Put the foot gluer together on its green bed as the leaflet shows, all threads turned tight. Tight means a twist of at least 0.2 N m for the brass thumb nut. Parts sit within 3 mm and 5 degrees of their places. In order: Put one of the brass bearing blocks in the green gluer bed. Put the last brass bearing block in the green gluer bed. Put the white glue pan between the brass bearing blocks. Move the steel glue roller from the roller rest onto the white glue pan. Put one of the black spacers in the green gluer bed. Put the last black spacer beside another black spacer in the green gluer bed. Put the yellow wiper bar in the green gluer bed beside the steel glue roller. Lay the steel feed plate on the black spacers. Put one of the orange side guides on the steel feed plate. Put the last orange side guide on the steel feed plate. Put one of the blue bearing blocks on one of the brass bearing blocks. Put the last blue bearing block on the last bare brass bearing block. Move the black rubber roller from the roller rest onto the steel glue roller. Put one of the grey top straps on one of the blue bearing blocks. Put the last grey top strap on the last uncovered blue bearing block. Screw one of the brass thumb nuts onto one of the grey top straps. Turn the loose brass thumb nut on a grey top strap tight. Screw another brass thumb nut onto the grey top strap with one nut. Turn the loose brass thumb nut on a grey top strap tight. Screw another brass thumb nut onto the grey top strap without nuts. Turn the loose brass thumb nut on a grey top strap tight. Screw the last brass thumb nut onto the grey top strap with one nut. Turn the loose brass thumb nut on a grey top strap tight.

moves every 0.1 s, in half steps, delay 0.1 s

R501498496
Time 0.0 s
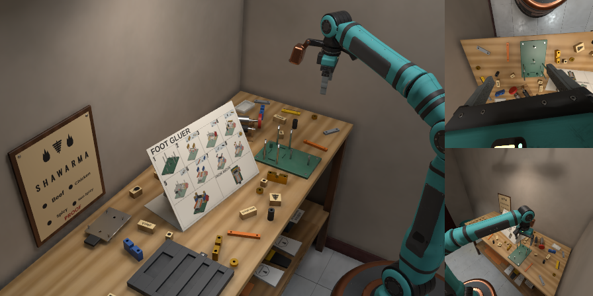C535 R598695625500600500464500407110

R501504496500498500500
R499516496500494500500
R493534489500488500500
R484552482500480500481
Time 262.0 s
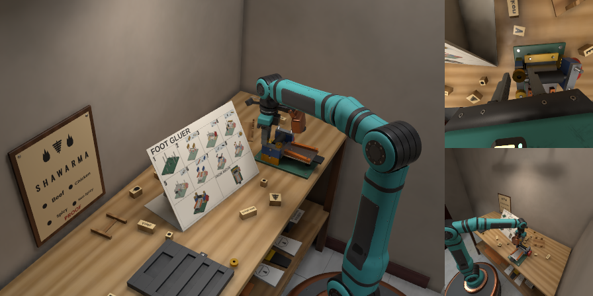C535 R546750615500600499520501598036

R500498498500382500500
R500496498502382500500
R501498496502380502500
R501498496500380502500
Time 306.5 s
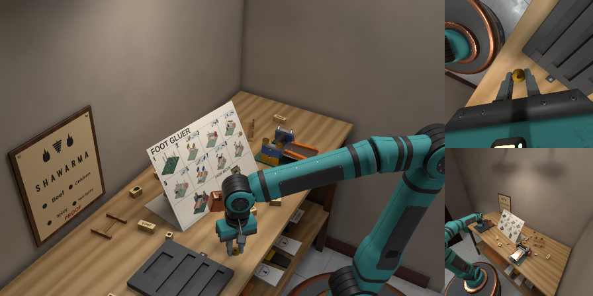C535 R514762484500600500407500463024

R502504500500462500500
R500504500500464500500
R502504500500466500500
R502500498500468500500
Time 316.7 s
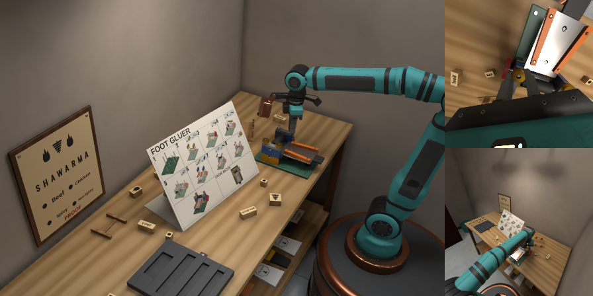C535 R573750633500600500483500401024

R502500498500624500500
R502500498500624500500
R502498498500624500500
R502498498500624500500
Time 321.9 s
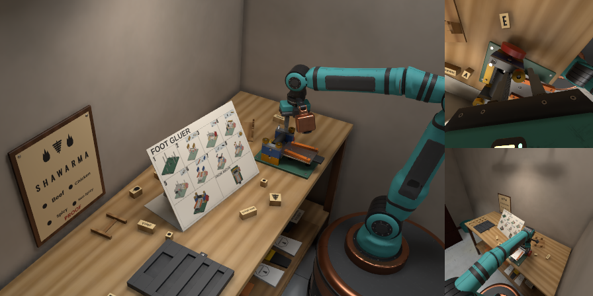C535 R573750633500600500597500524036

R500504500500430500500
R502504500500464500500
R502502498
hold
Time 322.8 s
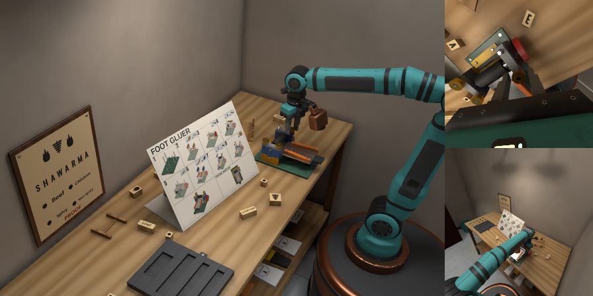C535 R573751633500600500579500562036

hold
hold
hold
R502498498500508500500
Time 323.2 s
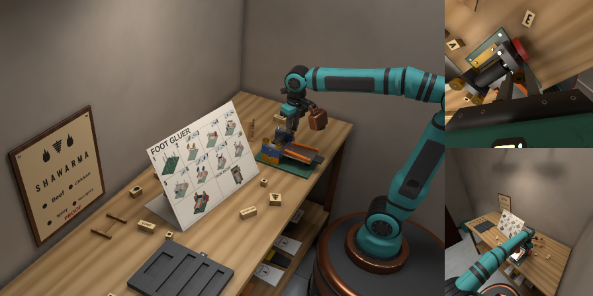C535 R573751633500600500579500562024

R502498498500544500500
R502498498500584500500
R502498498500612500500
R502498498500622500500
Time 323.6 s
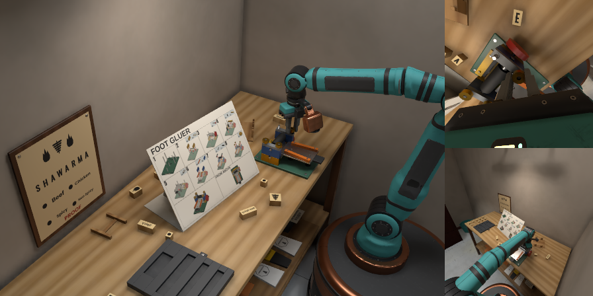C535 R573751633500600500594500533024

R502498498500624500500
R502498498500626500500
R502498498500626500500
R502498498500624500500
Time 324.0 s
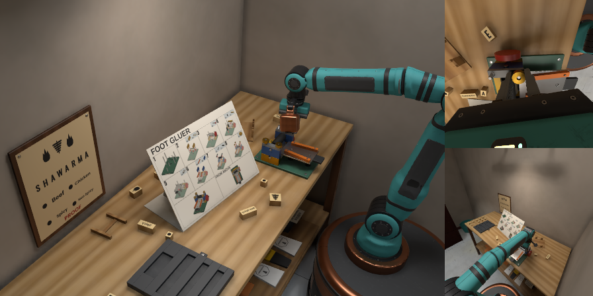C535 R573751633500600500590500457024

R502498498500624500500
R502498498500624500500
R500496498500624500500
R500496498500624500500
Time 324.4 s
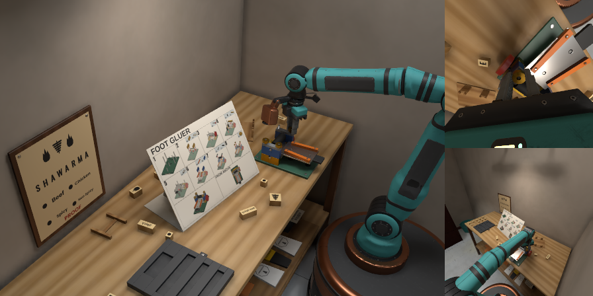C535 R573751633500600500533500406024

R500496498500626500500
R502496500502626500500
R502496500502624500500
R502496500500624500500
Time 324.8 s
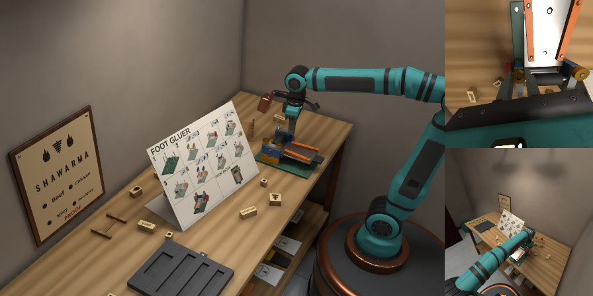C535 R573751633500600500457500410024

R502496500500624500500
R502496500502624500500
R502496500502624500500
R502496500500624500500
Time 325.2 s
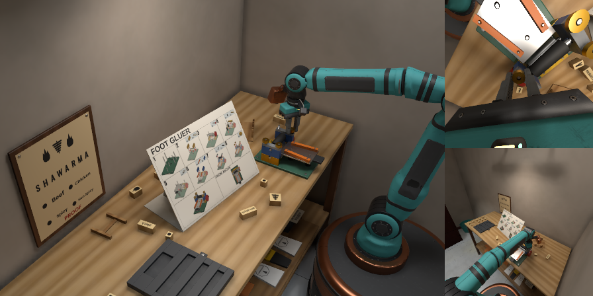C535 R573751633500600500406500467024

R502496500500626500500
R502496500500626500500
R502496500500624500500
R502496500500624500500
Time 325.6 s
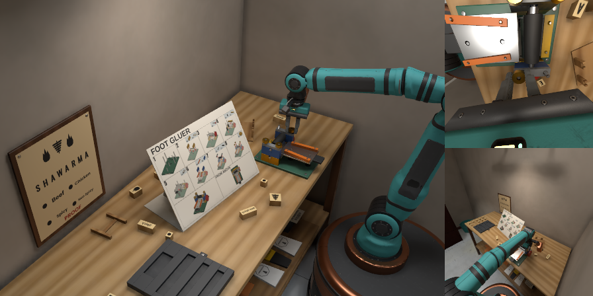C535 R573751633500600500410500543024

R502496500500624500500
R502496500500624500500
R502496500500624500500
R502496500500618500500
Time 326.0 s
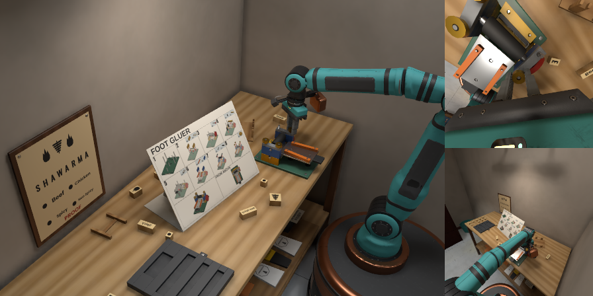C535 R573751633500600500467500594024

R502496498500582500500
R502496498500540500500
hold
hold
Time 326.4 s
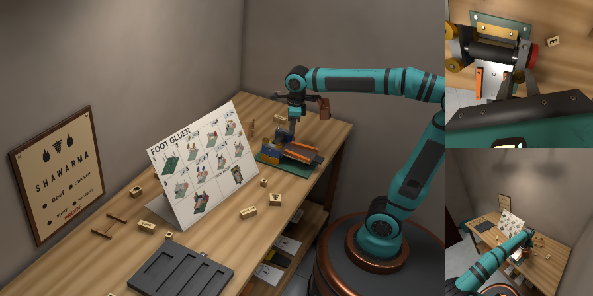C535 R573751633500600500512500599024

hold
R502496500500500500512
hold
hold
hold
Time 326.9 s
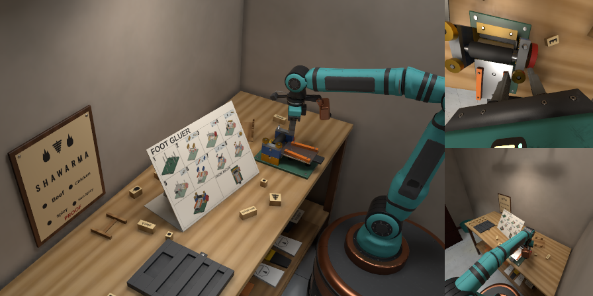C535 R573751633500600500512500599036

R502498498500492500500
R502498498500456500500
R502498498500416500500
R500498498500388500500
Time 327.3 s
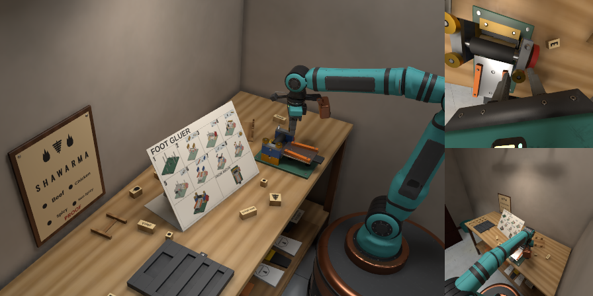C535 R573751633500600500497500600036

R500498500500378500500
R502498500500376500500
R502498500500374500500
R502498498500374500500
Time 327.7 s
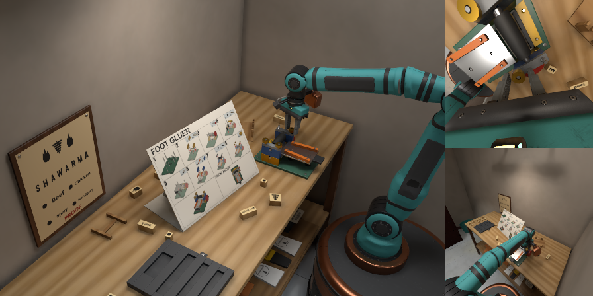C535 R573751633500600500429500570036

R502498498502374500500
R502498498502376500500
R502498498500376502500
R500498500500376500500
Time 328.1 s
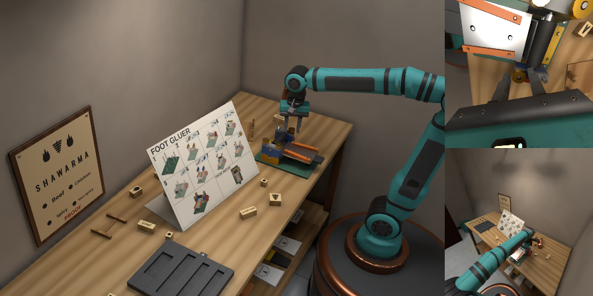C535 R573751633501600500400501499036

R502498500500376500500
R502498500500376500500
R502498498500376500500
R502498498500376502500
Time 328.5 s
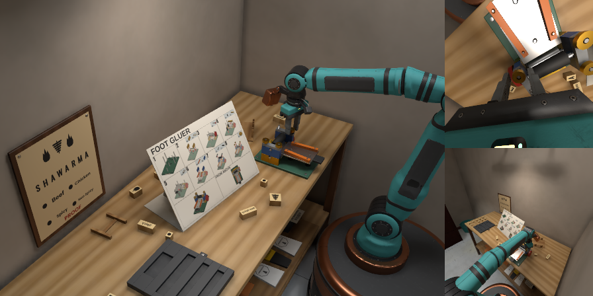C535 R573751633501600500430501429036

R502498498500376500500
R502498500500376500500
R500498500498376500500
R500498500498376500500
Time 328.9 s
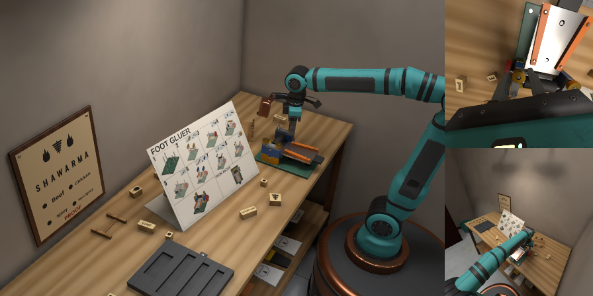C535 R573751633500600501511501401036

R502498498500376500500
R502498498500374500500
R502498498500374500500
R502498500500376500500
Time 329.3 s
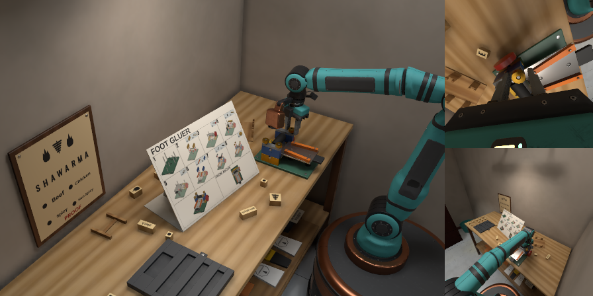C535 R573751633500600501572500430036

R502498500500376500500
R502498500500376498500
R500498500500376498500
R500498498500376498500
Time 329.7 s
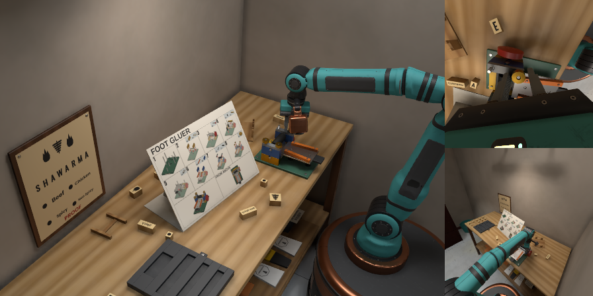C535 R573751633500600501600500501036

R502498498500382500500
R502498498500418500500
hold
hold
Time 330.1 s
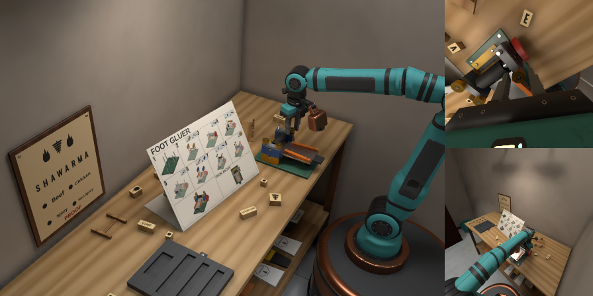C535 R573751633500600500580500560036

hold
R502498500500500500500
hold
hold
R502498498500500500478
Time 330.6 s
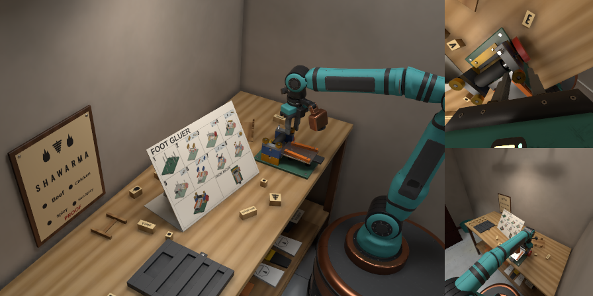C535 R573751633500600500579500562036

hold
hold
hold
R502498498500508500500
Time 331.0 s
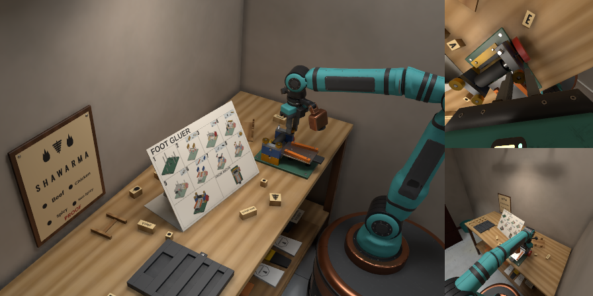C535 R573751633500600500579500562024

R502498498500544500500
R502498498500584500500
R502498498500614500500
R502498498500624500500
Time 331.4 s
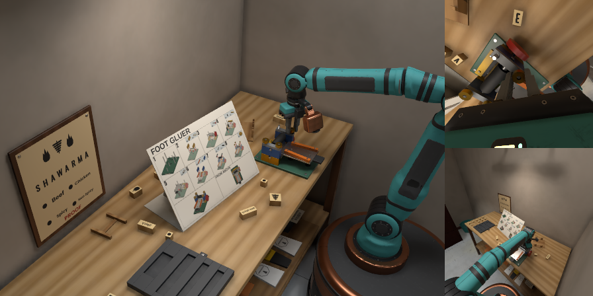C535 R573751633500600500594500534024

R502498498500626500500
R502498498500626500500
R502498498500626500500
R502498498500626502500
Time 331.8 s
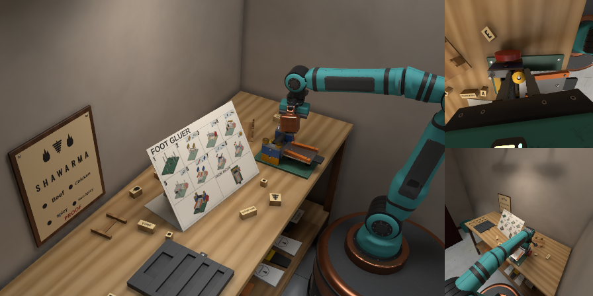C535 R573751633500600500586500449024

R502498498500626502500
R502496498500626500500
R502496498500626500500
R500496498500626500500
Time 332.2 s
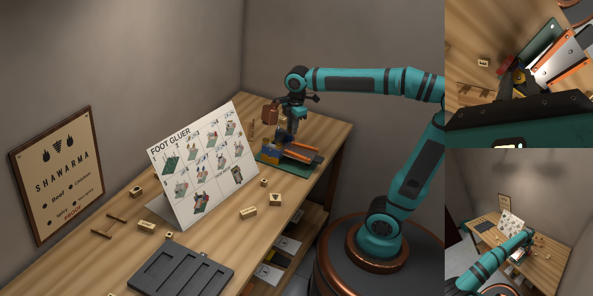C535 R573751633500600500533500406024

R500496498500624500500
R500496500502624500500
R502496500502624500500
R502496500502626500500
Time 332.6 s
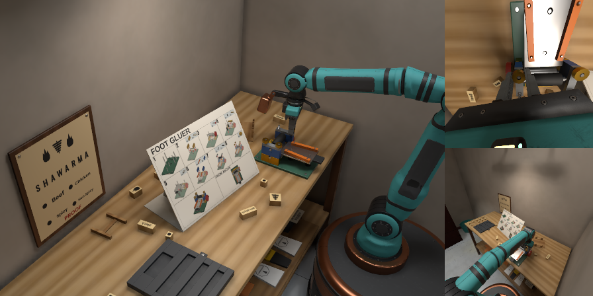C535 R573751633500600500457500410024

R502496500502626500500
R502496500500624500500
R502496500500624500500
R502496500500624500500
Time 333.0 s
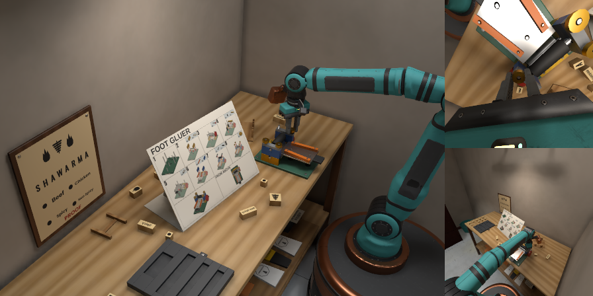C535 R573751633500600500406500467024

R502496500500624500500
R502496500500624500500
R502496500500624500500
R502496500500626500500
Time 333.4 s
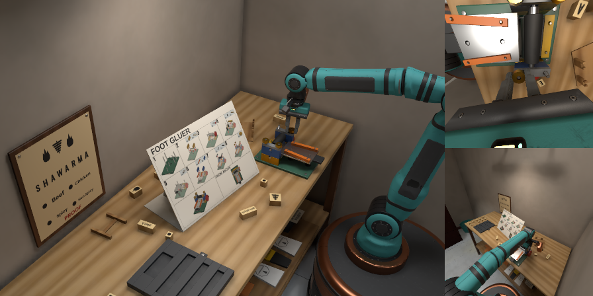C535 R573751633500600500414500552024

R502496500500626500500
R502496500500624500500
R502496500500624500500
R502496500500618500500
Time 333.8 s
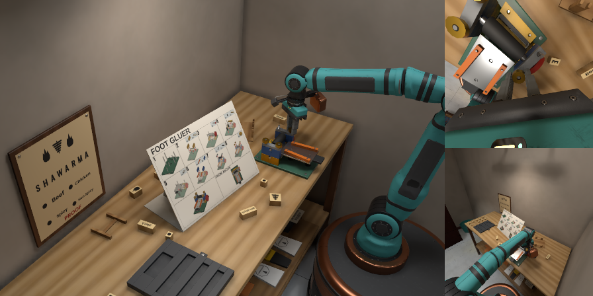C535 R573751633500600500467500594024

R502496498500582500500
hold
hold
R502496500500502500500
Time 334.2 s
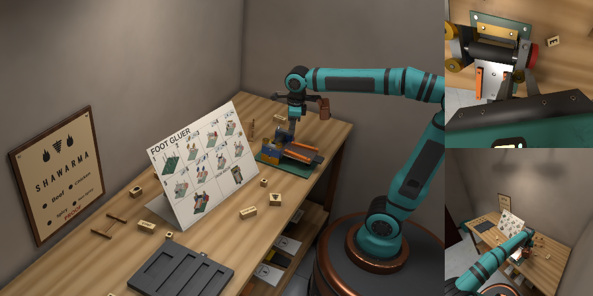C535 R573751633500600500512500599024

hold
hold
R502496498500500500512
hold
hold
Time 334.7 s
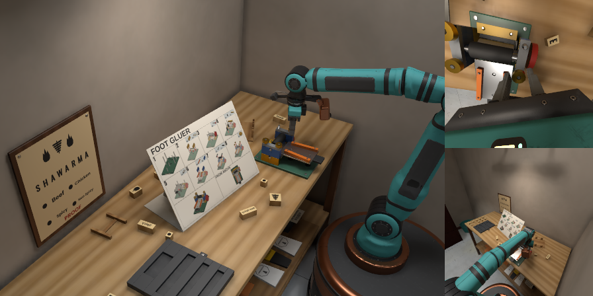C535 R573751633500600500512500599036

hold
R502498500500492500500
R502498500500456500500
R502498500500416500500
R500498498500386500500
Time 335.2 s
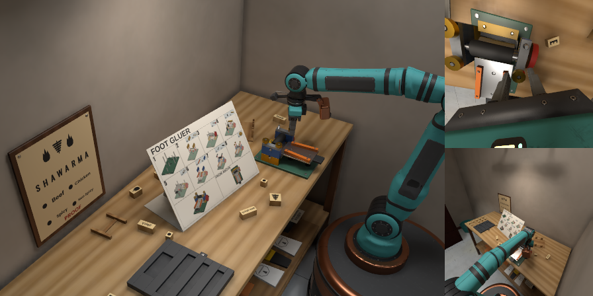C535 R573751633500600500504500600036

R500498498500378500500
R500498498500376500500
R502498500502376500500
R502498500502374500500
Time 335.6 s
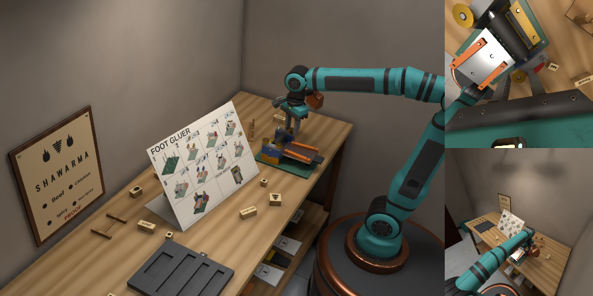C535 R573751633500600500436500577036

R502498498500374500500
R502498498500376500500
R502498500500376500500
R502498500500376502500
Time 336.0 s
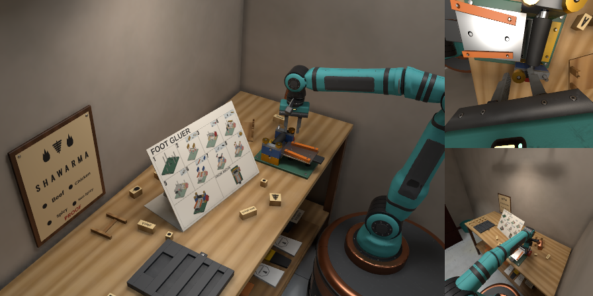C535 R573751633501600500400501509036

R502498500500376502500
R502498498500376500500
R502498498500376500500
R502498498500376500500
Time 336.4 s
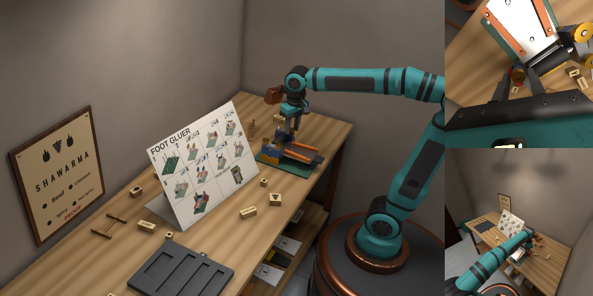C535 R573751633500600500423500436036

R502498500500376502500
R502498500500374500500
R502498500500374500500
R500498498500376500500
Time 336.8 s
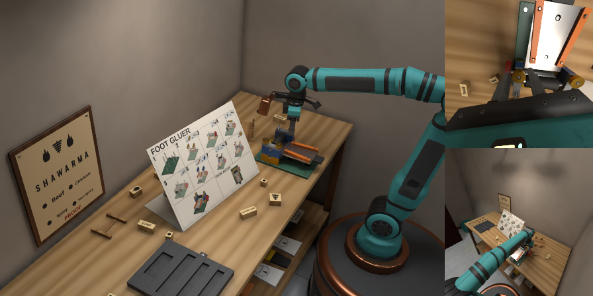C535 R573751633500600500491500400036

R500498498498376500500
R502498498498376500500
R502498500500376500500
R502498500500376500500
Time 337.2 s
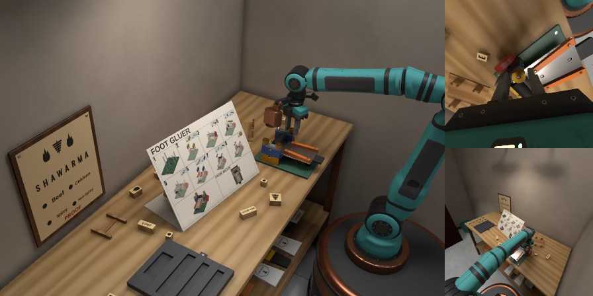C535 R573751633500600500564500423036

R502498500500376500500
R500498500500376500500
R500498498500376500500
R502498498500374498500
